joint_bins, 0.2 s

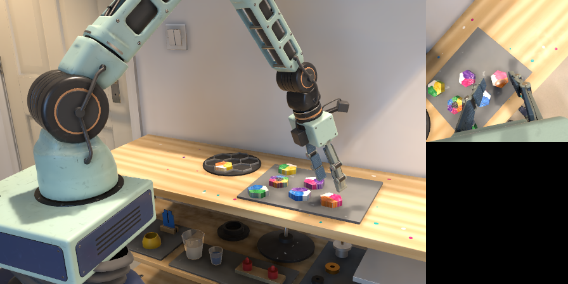R joints 32 42 -2 103 -5 14 12, 522 -334 77, 28 -23 -93, -64 -77 0, 64. Torso joints 406. Camera -521 -522 531, 85 41 -32, 42 -91 -5

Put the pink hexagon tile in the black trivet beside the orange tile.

130 130 129 128 128 127 127 118 128
